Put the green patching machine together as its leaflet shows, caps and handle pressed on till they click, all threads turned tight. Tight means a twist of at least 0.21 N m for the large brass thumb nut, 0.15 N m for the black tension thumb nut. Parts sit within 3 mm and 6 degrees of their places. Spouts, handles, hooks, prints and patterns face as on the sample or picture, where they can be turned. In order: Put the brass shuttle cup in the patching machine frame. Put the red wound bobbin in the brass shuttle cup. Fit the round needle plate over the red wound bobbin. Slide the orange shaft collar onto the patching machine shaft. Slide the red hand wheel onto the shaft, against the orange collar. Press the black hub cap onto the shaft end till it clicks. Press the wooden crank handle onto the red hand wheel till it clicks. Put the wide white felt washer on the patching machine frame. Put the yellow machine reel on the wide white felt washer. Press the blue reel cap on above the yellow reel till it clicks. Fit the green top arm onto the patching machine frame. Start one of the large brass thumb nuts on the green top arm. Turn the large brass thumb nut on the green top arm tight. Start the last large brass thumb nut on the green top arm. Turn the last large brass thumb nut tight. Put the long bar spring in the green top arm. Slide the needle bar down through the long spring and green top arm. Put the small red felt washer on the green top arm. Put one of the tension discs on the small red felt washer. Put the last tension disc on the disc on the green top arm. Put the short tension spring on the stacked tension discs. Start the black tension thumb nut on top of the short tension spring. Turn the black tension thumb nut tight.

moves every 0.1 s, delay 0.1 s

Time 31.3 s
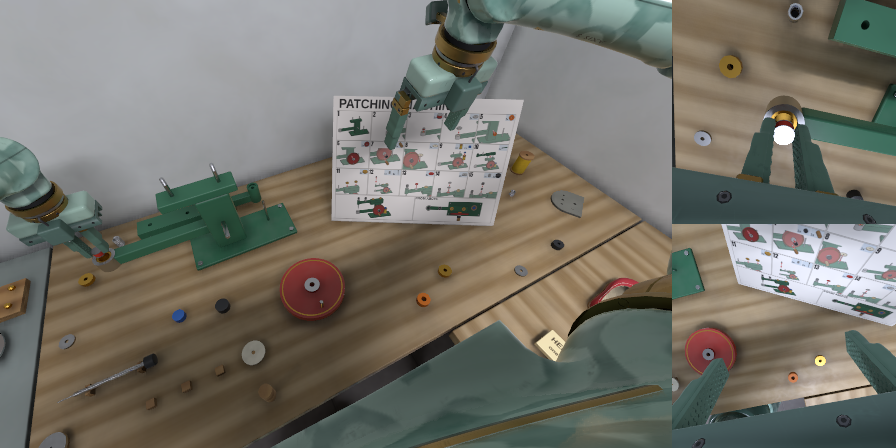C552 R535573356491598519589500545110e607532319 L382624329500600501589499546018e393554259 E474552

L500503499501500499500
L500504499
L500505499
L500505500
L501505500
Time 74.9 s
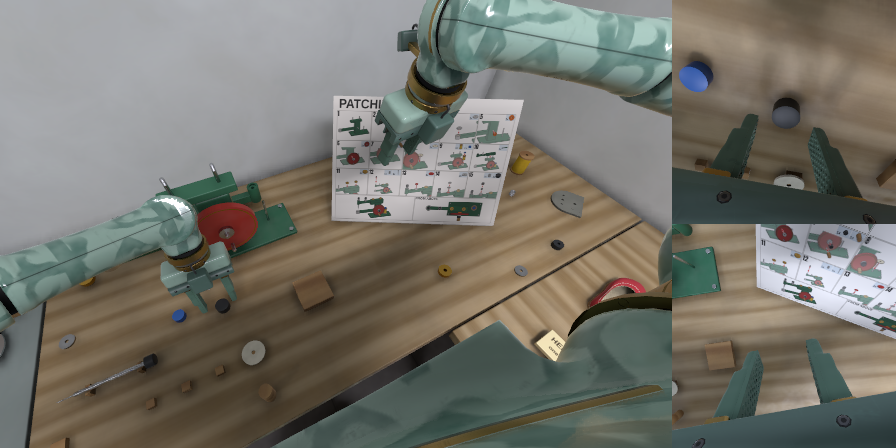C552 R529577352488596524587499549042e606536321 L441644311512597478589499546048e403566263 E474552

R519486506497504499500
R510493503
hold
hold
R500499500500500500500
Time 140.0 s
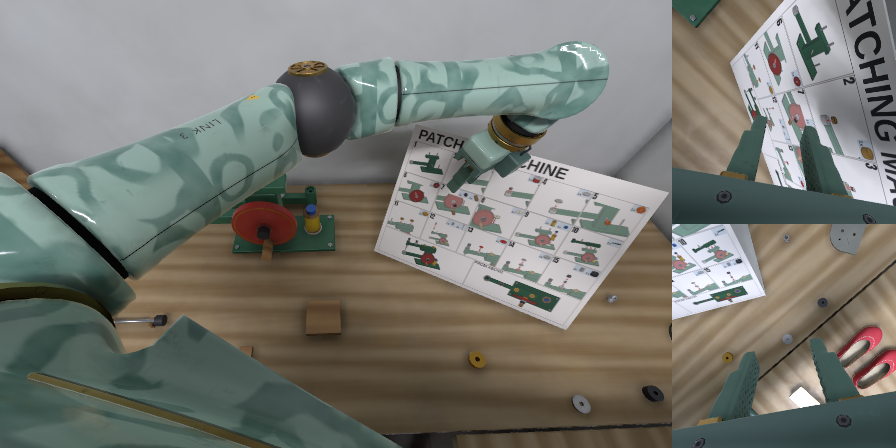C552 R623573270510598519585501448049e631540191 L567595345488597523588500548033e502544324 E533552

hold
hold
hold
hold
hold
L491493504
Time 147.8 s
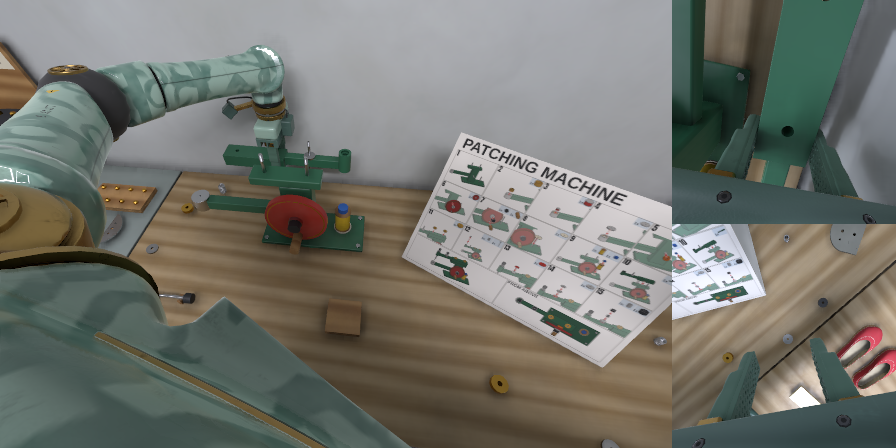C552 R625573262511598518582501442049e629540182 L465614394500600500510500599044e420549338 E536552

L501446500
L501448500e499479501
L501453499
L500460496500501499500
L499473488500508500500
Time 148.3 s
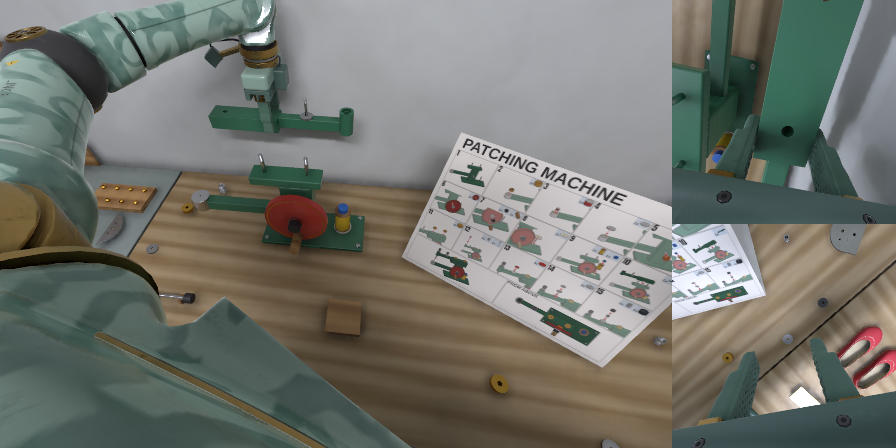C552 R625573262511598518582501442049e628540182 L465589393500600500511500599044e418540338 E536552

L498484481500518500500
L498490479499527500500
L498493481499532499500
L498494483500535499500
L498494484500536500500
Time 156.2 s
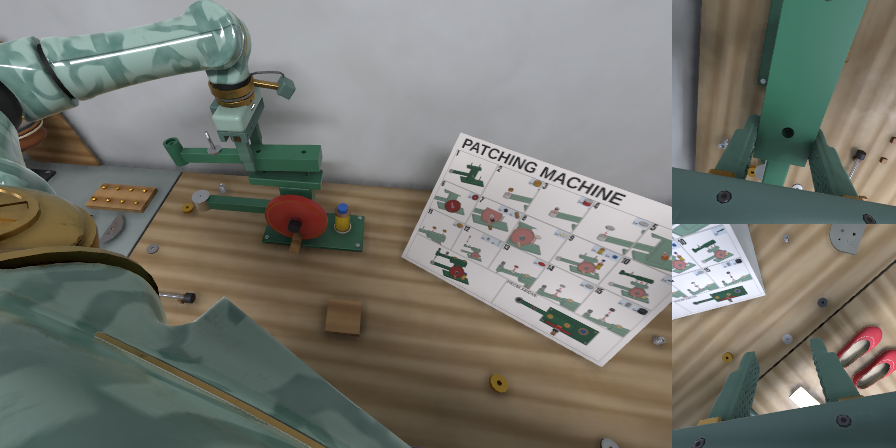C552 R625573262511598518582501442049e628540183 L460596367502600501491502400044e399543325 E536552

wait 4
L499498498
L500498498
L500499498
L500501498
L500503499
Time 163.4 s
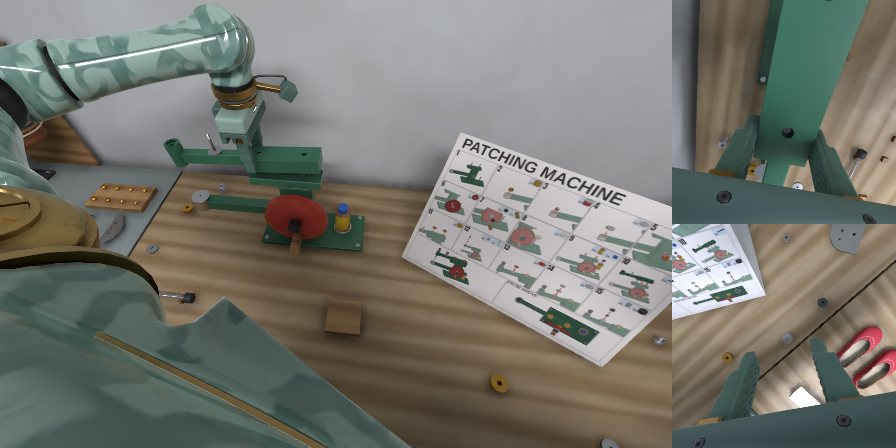C552 R625573262511598518582501442049e628540183 L460597367500600501490501400044e400544325 E536552

L500506499
L500506499
L500506499
L500498500500500500500
L500498499
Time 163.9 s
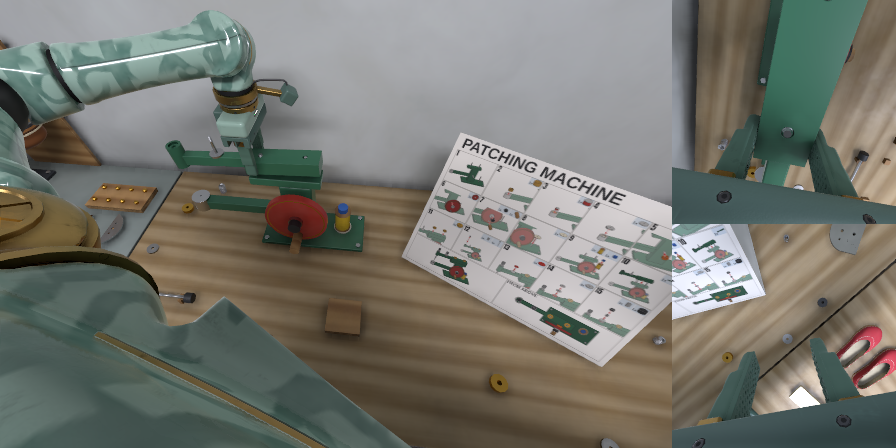C552 R625573262511598518582501442049e628540183 L460598367501600502490502400044e400544325 E536552

hold
hold
hold
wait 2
L499497499500500499500
hold
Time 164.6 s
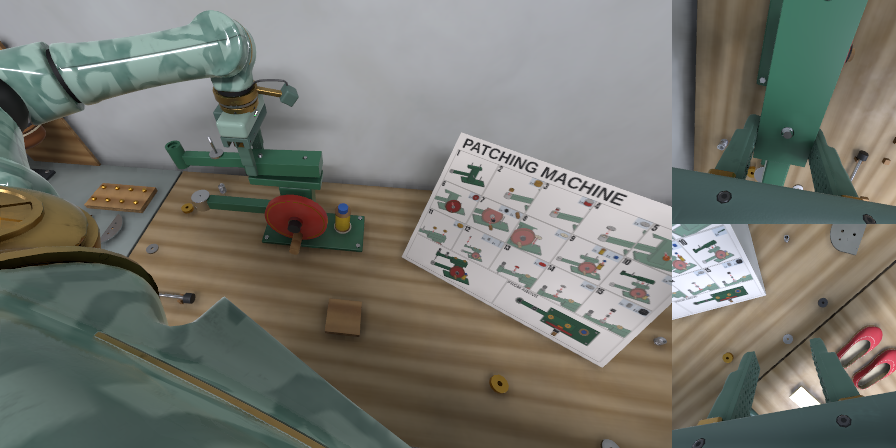C552 R625573262511598518582501442049e628540182 L460599366501600501490501400044e400544325 E536552

L499498499
L499500499
L499503499
L499505499
L499507499499501499500
L499500500500500500510
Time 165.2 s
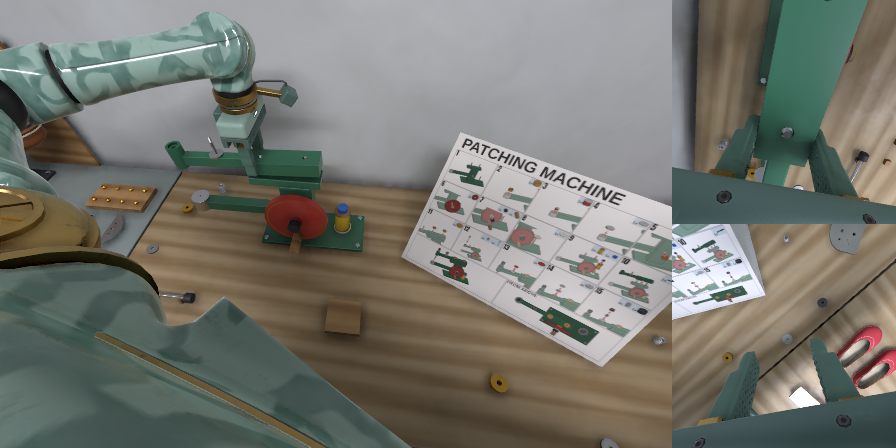C552 R625573262511598518582502442049e628540183 L460599367501600502491502400044e400544325 E536552

L499500500500500500509
hold
L500500499
hold
hold
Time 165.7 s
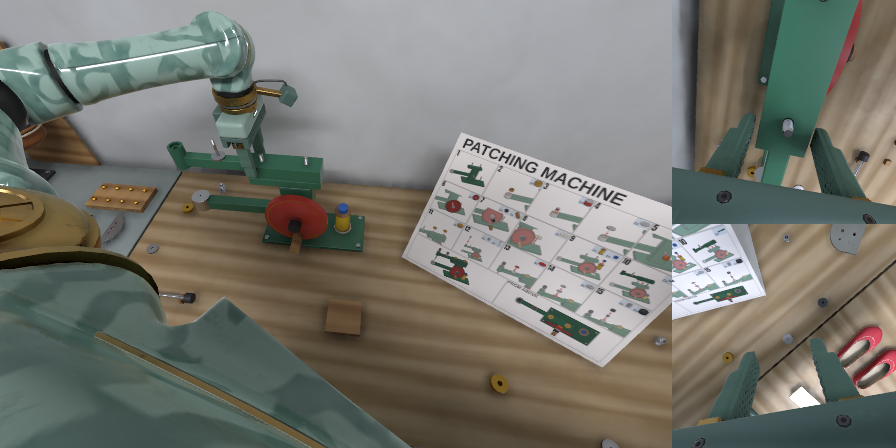C552 R625573262511598518582501442049e628540183 L460599367501600502491502400053e400544325 E536552

L500498500
L500488500
L501478498
L508475492
L518477485500499500496
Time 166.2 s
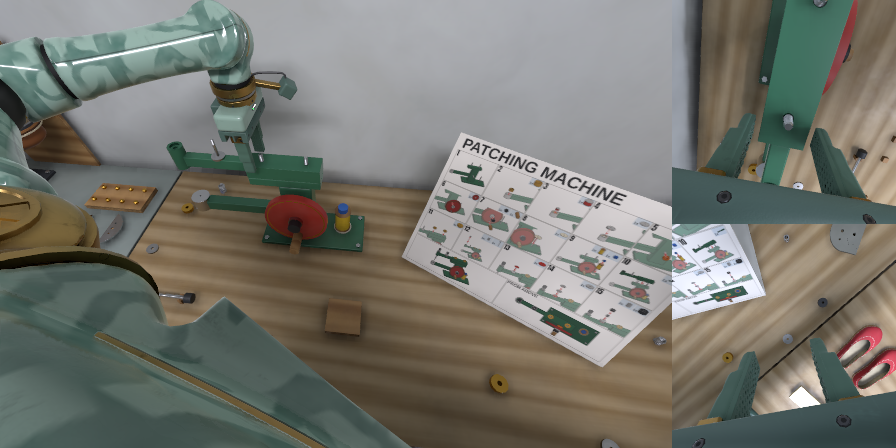C552 R625573262511598518582501442049e628540183 L460593366501600502491502400053e400543326 E536552

L530487476500497500500
L540498468500494500500
L545506463499491500500
L546510462499488500500
L546513462499487500500
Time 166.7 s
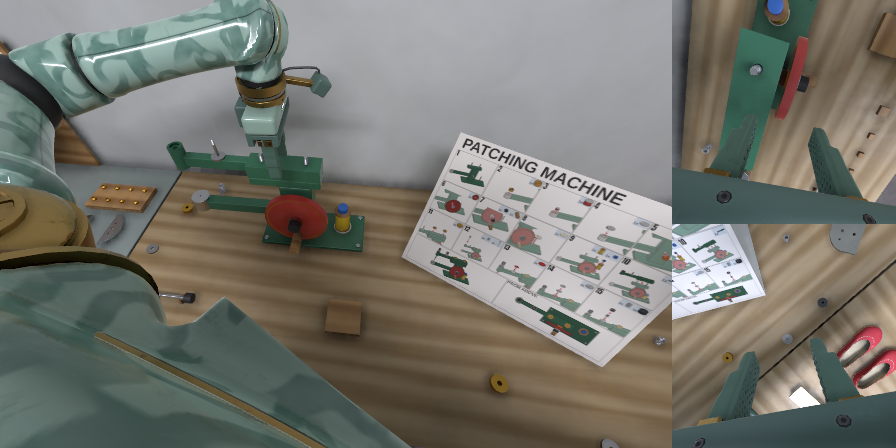C552 R625573262511598518582501442049e628540183 L479590351501600502501502400049e412547334 E536552

L546514462500487500500
L545515462500486499500
L545516463499486499500
L545518463499486499500
L545518463500486499500
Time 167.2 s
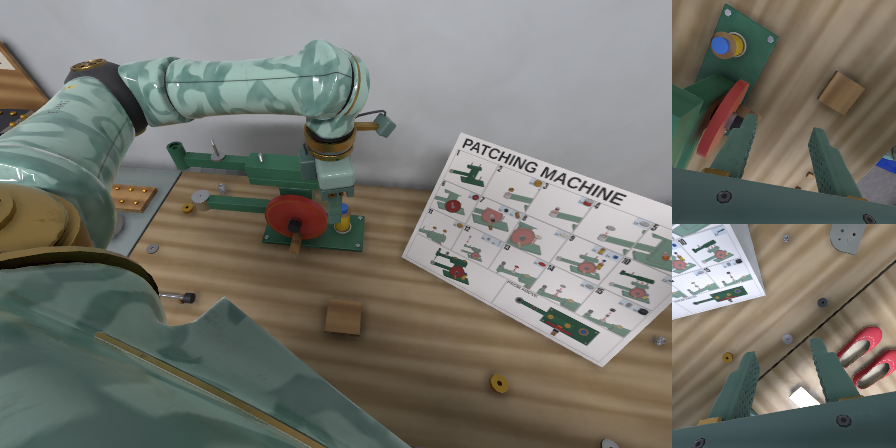C552 R625573262511598518582501442049e628540183 L504599332500600502525501403049e436553343 E536552

L545519463500486499500
L544520463499486499500
L544521463499486499500e554516494
L544521465500487499500e554517489
L544522464500487499500e552517485
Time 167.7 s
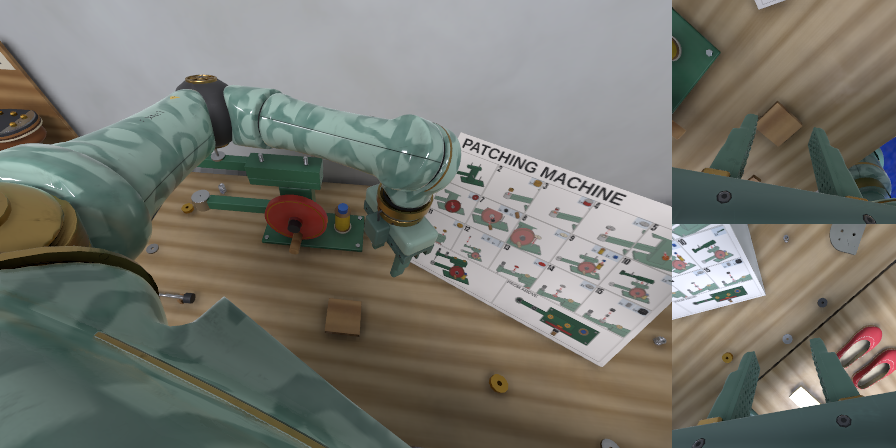C552 R625573262511598518582501442049e628540183 L528609313500600501549501413049e465560342 E536552

L544523464499486499500e551517481
L544524465499486499500e548517477
L543525465499486499500e545517472
L543525466500486499500e542518468
L542527465500486499500
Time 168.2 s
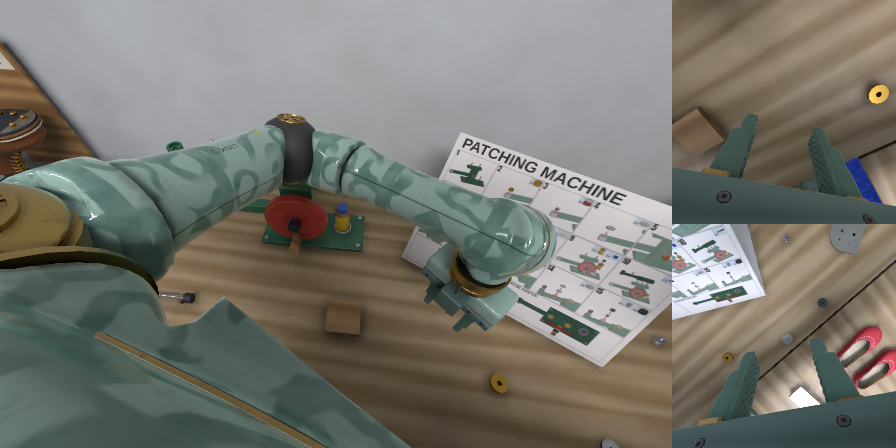C552 R625573262511598518582501442049e628540183 L551622295500600500569500427049e491568329 E536552

L541529467500488498500
L539529470500490498500
L533529474500492499500
L526527480500495499500
L517523487
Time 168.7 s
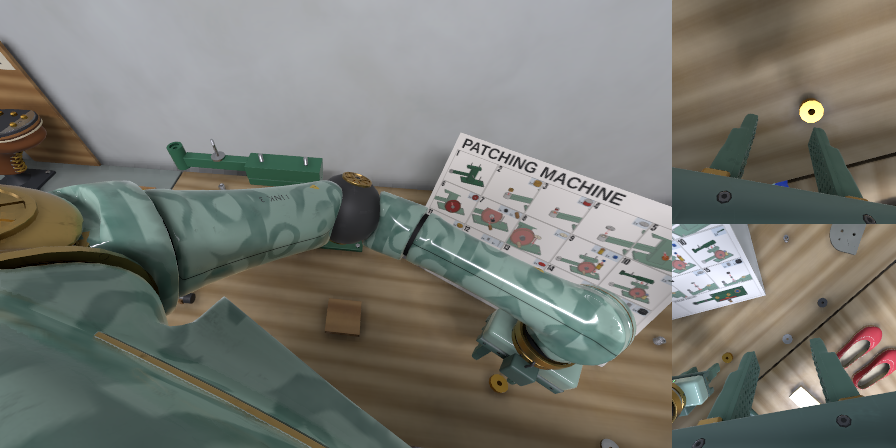C552 R625573262511598518582501442049e628540183 L571637279500600501581501441049e508576310 E536552

L509518494
L503511498
hold
hold
hold
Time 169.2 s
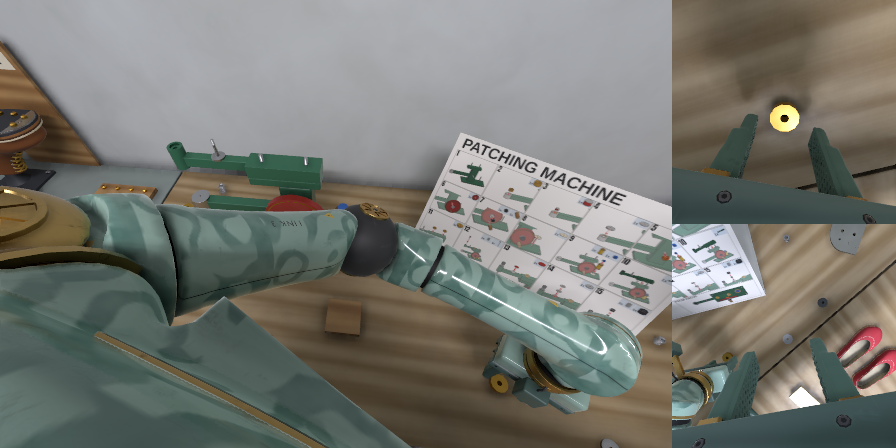C552 R625573262511598518582501442049e628540183 L575643276501600501582500442049e509578305 E536552

hold
hold
L500500501
hold
hold
L499500500
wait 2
L501504501499499500500
L501509501
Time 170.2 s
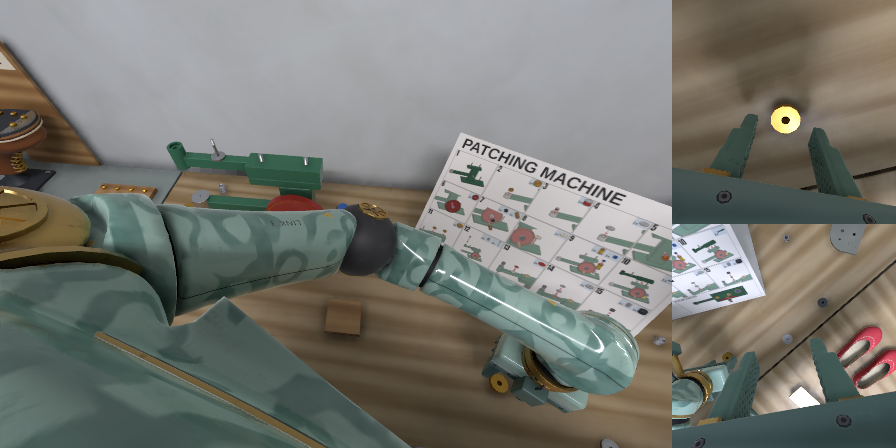C552 R625573262511598518582501442049e628540183 L575644277501600500582500442049e509579305 E536552

L501511501500499499500
L501511500
L500509500
L500507500
hold
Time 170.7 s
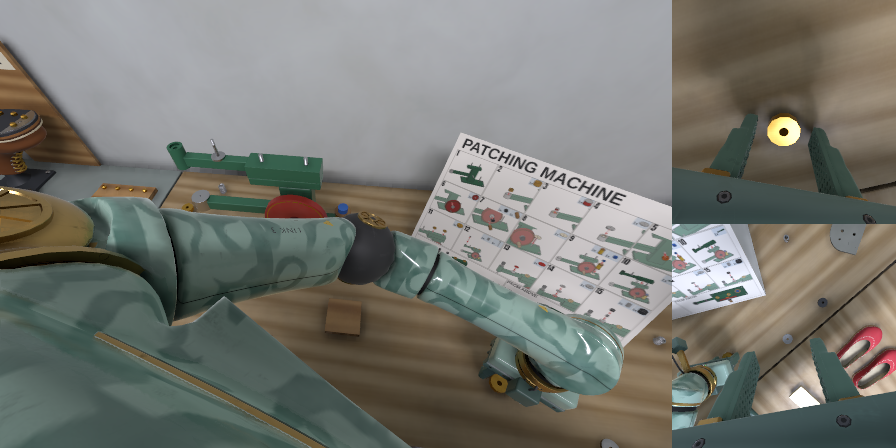C552 R625573262511598518582501442049e628540183 L575649277501600500582499443049e509581303 E536552

hold
hold
L499499500500500500460
L499499500500500500460
L500500500500500500460
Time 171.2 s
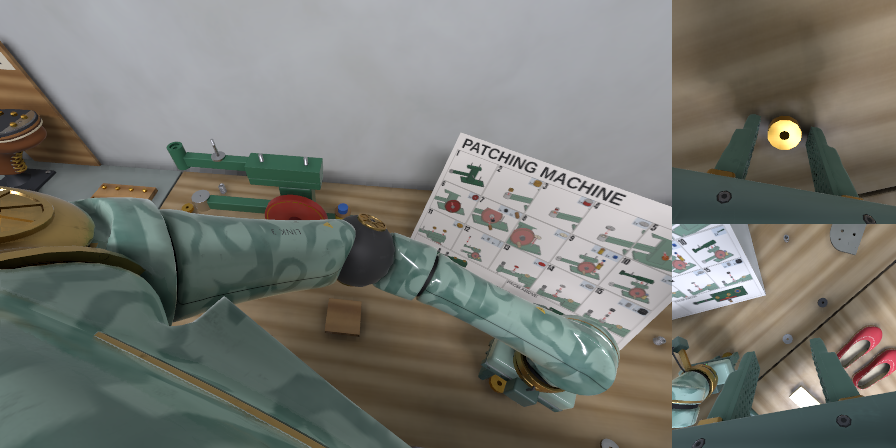C552 R625573262511598518582501442049e628540183 L575650277501600500582499443029e509581303 E536552

L500500500500500500490
L500500499500500500490
L500500499500500500490
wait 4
L499489502
L497477505
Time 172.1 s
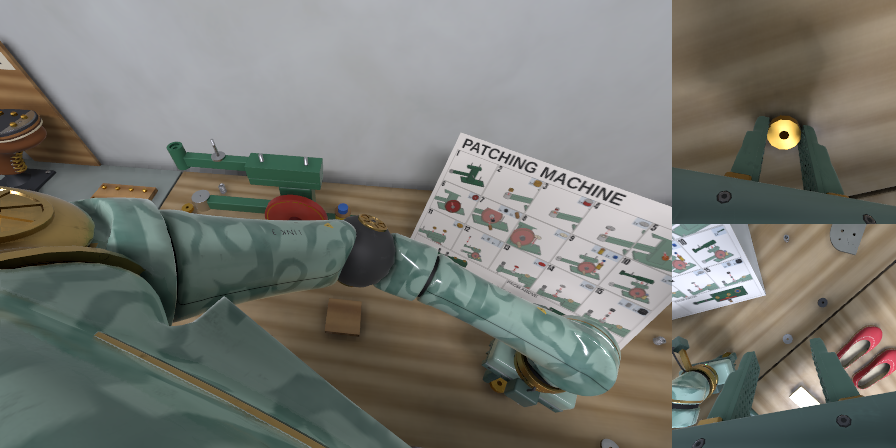C552 R625573262511598518582501442049e628540183 L575649277501600500582499443029e509580304 E536552

L493466515
L489461526
L485460537
L482462544
L481467548
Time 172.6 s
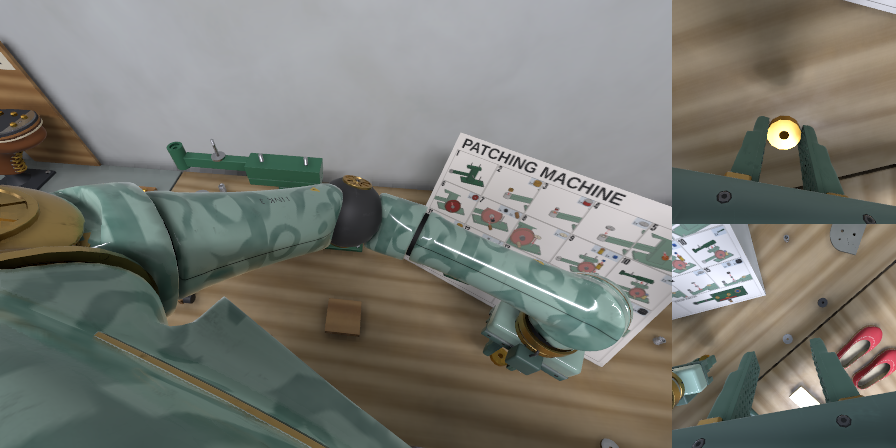C552 R625573262511598518582502442049e628540183 L570631290502600500582498443029e501571320 E536552

L481471549
L482476545
L484481539
L488487529500500501500
L492491520
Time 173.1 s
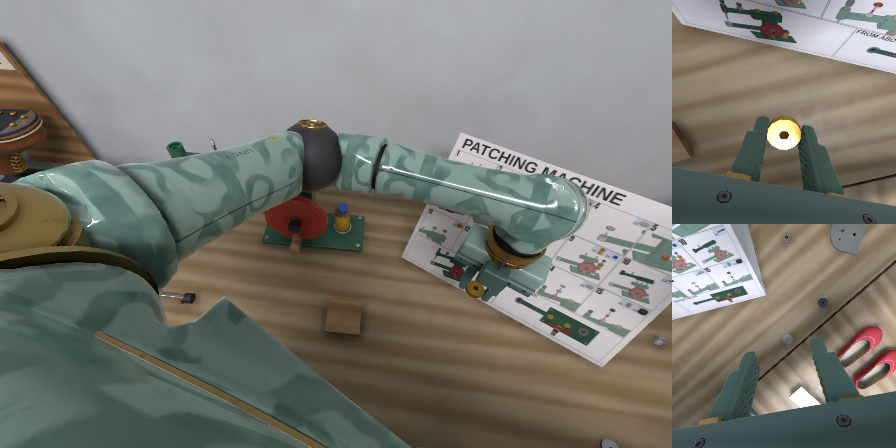C552 R625573262511598518582502442049e628540183 L561618312502600500582498443029e490564332 E536552

L496495510
L498498504
hold
hold
hold
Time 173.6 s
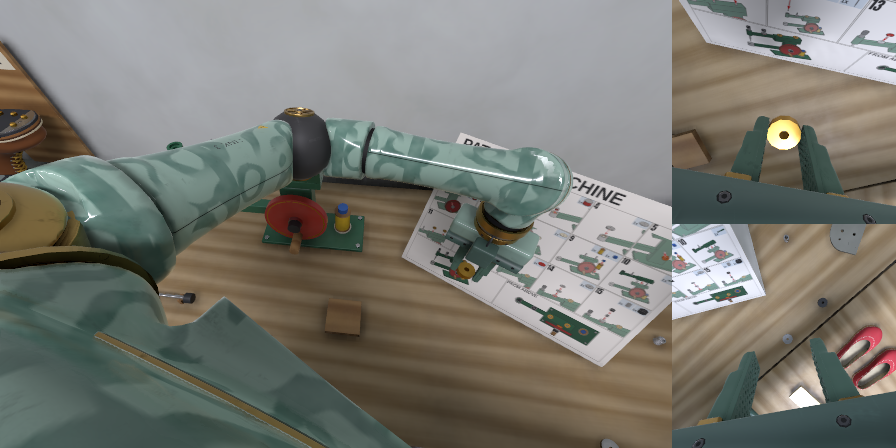C552 R625573262511598518582501442049e628540183 L559616316501600500582499443029e488563334 E536552

B498504501
B494512503
B490521506
B486528509
B482535511
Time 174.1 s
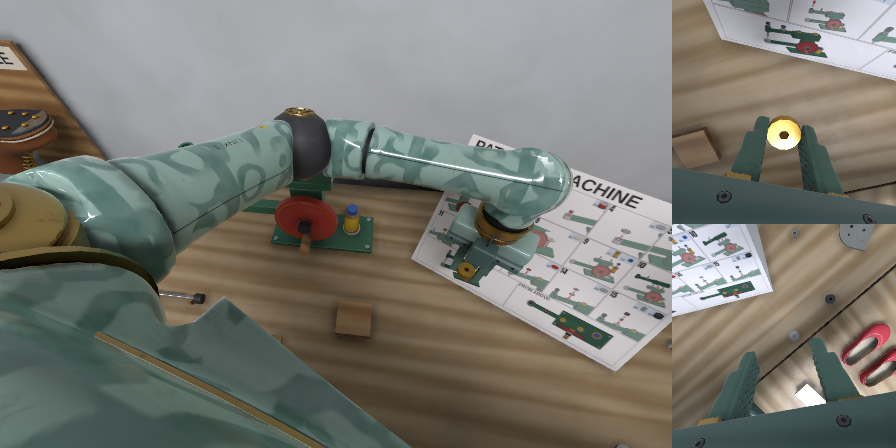C552 R625573262511598518582502442049e628540183 L559616316501600500582499443029e488563334 E536552

B479541512
L499499499 B477545513
B476547515
B475548515
B476548515
